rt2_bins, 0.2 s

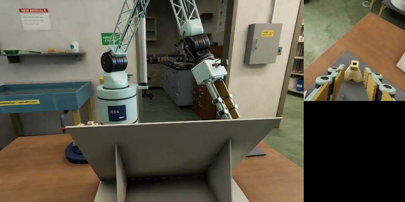R 677 501 137, 48 28 -83, 51 -86 0, 46. Camera 1265 103 399, -95 12 -29, 13 99 -2

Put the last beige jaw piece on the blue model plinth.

0 135 132 118 129 127 128 189
